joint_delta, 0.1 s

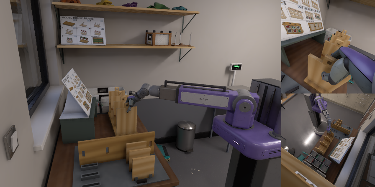R joints 37 89 85 -20 -49 62, 605 -446 226, 37 0 -93, 11 -99 5, 30, tips 15 25 122, 21 70 123, 4 70 123, -13 70 119, -27 74 107. Torso joints 710. Base. Camera 863 775 757, -27 -91 -31, -96 27 3

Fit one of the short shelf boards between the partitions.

R500538501511465483499t500500500i500501500m500500500r500500500l500500500 B500500500
